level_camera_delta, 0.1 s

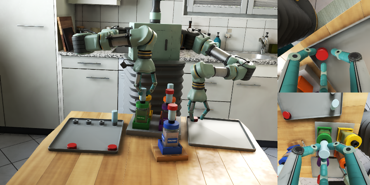R 32 336 1157, 0 100 -1, 58 1 81, 21, tips 0 -17 145, 17 9 144, -16 10 144. L 303 497 1298, 0 100 0, 100 0 -8, 47, tips 0 31 146, 27 -16 147, -27 -16 147. Base. Camera 525, 1 28 96, 100 -4 0

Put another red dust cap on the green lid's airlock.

R499519501501500501485t500528482i466481474m534480473 L501503497500500500501t500500500i500500500m500500500 B500500500
